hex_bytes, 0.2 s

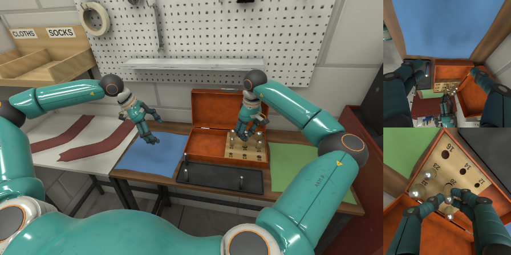R 181 505 594, 0 100 7, -86 4 -51, 10, tips 0 -14 146, 12 15 147, -12 13 146. L -169 464 603, 44 89 10, 9 -16 98, 90, tips 0 54 146, 12 -53 147, -12 -53 147. Base. Camera 596, -4 61 79, 100 7 0

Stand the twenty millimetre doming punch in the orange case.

7FA7FE8307DD812801FFF800800800800800800800800800800800800800800800496800800800800800800800800800800800800
